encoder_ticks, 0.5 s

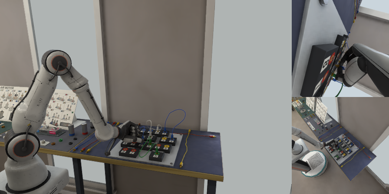R joints 38 22 136 -5 -57 -57, 567 -355 902, 44 -81 -38, 86 51 -9, 0, tips 25 52 155, 26 78 157, 9 65 89, -14 61 80, -32 59 72. Torso joints 500. Base. Camera -541 -717 1477, 92 28 -26, 29 -96 -2
2477,2303,3595,1992,1400,1397,0,25,52,155,26,78,157,9,65,89,-14,61,80,-32,59,72,500,0,0,2048

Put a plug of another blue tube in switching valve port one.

2481,2315,3596,1994,1386,1398,1,31,85,134,33,48,135,9,64,90,-14,61,79,-31,59,73,500,0,0,2048
